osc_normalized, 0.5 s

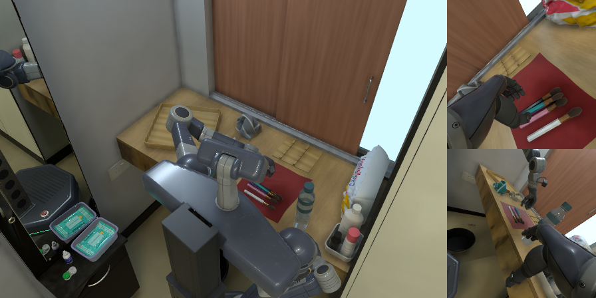R 249 -151 902, 18 25 -95, 55 78 31, 96, tips 15 -12 123, 21 106 124, 4 106 125, -13 107 122, -28 104 102. L 469 185 890, -7 -2 -100, -100 -1 7, 40, tips 15 -19 124, 21 -74 125, 4 -74 125, -12 -75 122, -28 -77 109. Base. Camera -467 -474 2235, 50 49 -72, 69 -73 -1

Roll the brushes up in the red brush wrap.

[0.000, 0.000, 0.000, 0.000, 0.000, 0.000, -1.00, 0.000, 0.000, 0.000, 0.000, 0.000, 0.000, 0.000, 0.000, 0.000, 0.000, 0.000, 0.000, 0.000, 0.000, 0.000, 0.157, -0.161, -0.002, 0.000, 0.000, 0.000, 0.17, 0.000, 0.000, 0.000, 0.000, 0.000, 0.000, 0.000, 0.000, 0.000, 0.000, 0.000, 0.000, 0.000, 0.000, 0.000, -0.161, 0.158, 0.000]
